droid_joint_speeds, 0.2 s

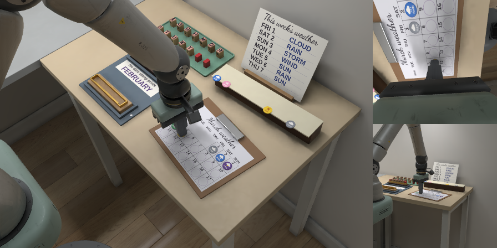R joints 20 33 11 119 -12 29 -81, 476 -83 798, 0 0 -100, -99 16 0, 0. Torso joints 470. Camera 152 -555 1548, 36 50 -79, 74 -67 -9

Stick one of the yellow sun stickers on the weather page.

[-0.01, 0.05, -0.01, -0.01, -0.02, -0.04, 0.01, 1.00, -0.001]
